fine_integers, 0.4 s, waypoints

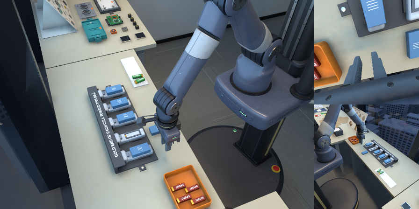R 488 30 67, 0 0 -100, -18 -98 0, 22. Base. Camera 863 532 933, -38 -57 -73, -83 55 0
48807,2964,6676,31273,-2869,-51,2205,0,0,0

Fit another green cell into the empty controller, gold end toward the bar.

44310,-10875,6629,31347,-1899,-118,2205,7,15,0
